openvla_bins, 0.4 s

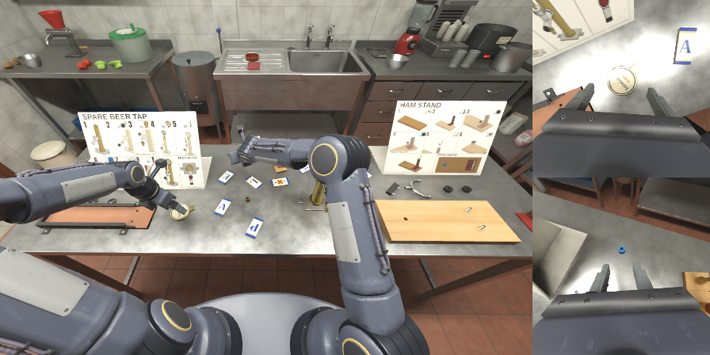R -114 -84 854, -31 2 95, 90 -33 30, 41. L -329 96 700, 12 46 88, 90 33 -29, 96. Base. Head 0 49. Camera 658, 0 -66 -75

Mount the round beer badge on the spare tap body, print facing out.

121 121 142 128 127 126 96 126 128 128 127 127 128 223 128 128 128 128 128
